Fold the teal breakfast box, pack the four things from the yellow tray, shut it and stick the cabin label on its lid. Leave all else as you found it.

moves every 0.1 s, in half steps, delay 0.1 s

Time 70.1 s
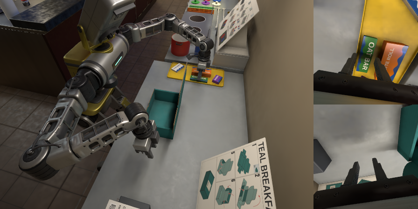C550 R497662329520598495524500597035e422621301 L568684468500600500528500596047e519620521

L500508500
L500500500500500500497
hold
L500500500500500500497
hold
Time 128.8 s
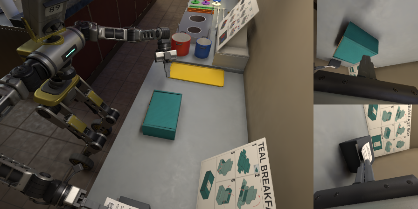C550 R461665280588542478541409490000e348624319 L516654432514579440597500522000e465639515

R502442527502500510500
R507440532502500510500
R506442530502500510500
R503464518
hold
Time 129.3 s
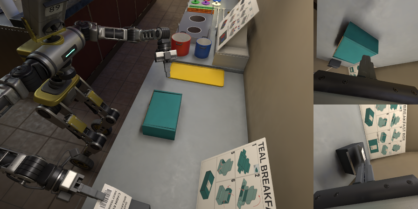C550 R461650286585549479548413488000e346623320 L516654432514579440597500522000e465639515

hold
hold
hold
hold
R501502502
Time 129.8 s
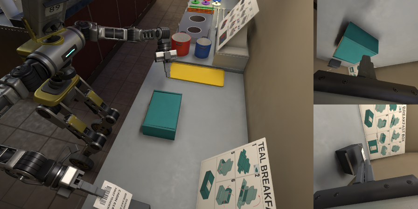C550 R461649287584550479548413488000e346623320 L516654432514579440597500522000e465639515

hold
hold
hold
R521496541502500504500 L503502490500496500500
R541492585502498506500 L505504481500492500500
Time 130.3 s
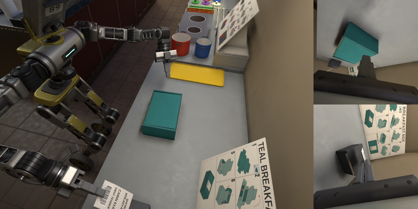C550 R461649287584550479548413488000e346623320 L516654432514579440597500522000e465639515

R549490605502498506500 L507504475500490500500
R546488602500498506500 L506504474500488500500
R545488600501496508500 L507504475500488500500
R546490602502496506500 L507506475500490500500
R546492602502496506500 L505504476500490500500
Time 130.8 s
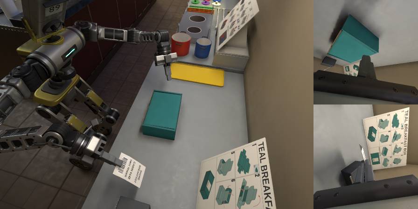C550 R473646312581555482554416488000e356623318 L518655426519579442595500531000e465639510

R546494602 L505504476500488500500
R546496602e575490504 L505504476500488500500e500500489
R544498603 L507504475499488498500e501500482
R542498602499498498500 L507504475500490500500e500500478
R542504602500500496500 L505506476500490500500e501498480
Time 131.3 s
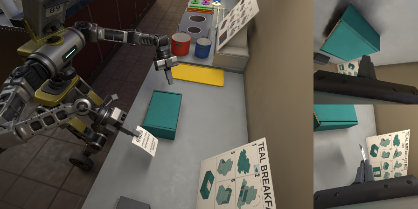C550 R485645340580557483556418489000e376621319 L519656420525579444591500541000e466638505

R542508604500500494500 L506506478500490500500
R542506604500500494500 L508504477500488500500
R542504604500500494500 L505504476500488500500
R543504601498500494500 L505504476500490500500
R541504600498498494500 L505504476500490500500
